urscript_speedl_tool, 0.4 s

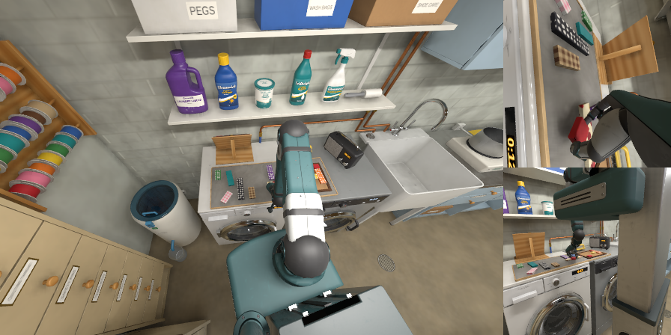R 149 909 512, 42 86 28, -55 0 83, 22, tips 15 21 124, 16 72 125, 6 44 68. Base. Camera 958, 0 79 61, 100 0 0

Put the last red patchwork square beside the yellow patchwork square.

speedl(in_tool([-0.189, -0.013, 0.073, 0.24, 0.16, 0.46]), a=5)
rq_move(236)
set_thumb([0.000, 0.000, 0.000])
set_index([0.000, 0.000, 0.000])
set_middle([0.000, 0.000, 0.000])
set_base([0.000, 0.000, 0.000])
